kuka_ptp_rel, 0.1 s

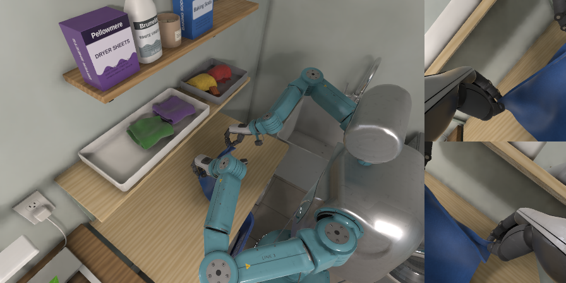R joints 110 26 -103 116 -133 72 -78, 523 -24 1012, 17 18 -97, 98 4 18, 0, tips 14 44 122, 22 56 125, 4 54 124. L joints 89 53 -72 124 49 -81 61, 526 191 1036, 17 3 -98, -98 14 -16, 0, tips 16 -40 123, 21 -55 125, 4 -55 124. Torso joints 282. Base. Camera 229 590 1787, 36 -56 -75, -82 -57 3

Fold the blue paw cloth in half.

R: PTP_REL {A1 -0.61, A2 -0.26, A3 -0.33, A4 -1.16, A5 -0.57, A6 -0.80, A7 -0.33}
L: PTP_REL {A1 -0.63, A2 -0.48, A3 -0.29, A4 -1.30, A5 -0.78, A6 0.94, A7 -0.44}
